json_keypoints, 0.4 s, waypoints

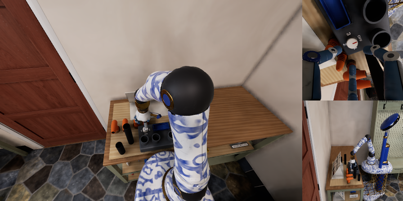R 400 119 161, 2 0 -100, -59 81 -1, 52, tips 0 -34 146, 29 17 146, -30 17 146. Base. Camera 19 138 779, 68 -11 -73, -16 -99 0
{"arm": {"points": [398.2, 118.5, 281.3, 421.4, 89.4, 161.5, 378.9, 148.1, 161.0], "thumb": [0.0, -34.3, 146.4], "index": [29.5, 16.9, 146.2], "middle": [-29.9, 17.1, 146.4]}, "base": [0.0, 0.0, 0.000]}

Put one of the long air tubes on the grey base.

{"arm": {"points": [386.3, 161.9, 363.8, 401.8, 129.1, 243.8, 372.3, 195.4, 243.8], "thumb": [0.0, -34.4, 146.3], "index": [29.6, 16.8, 146.1], "middle": [-30.2, 16.9, 146.4]}}
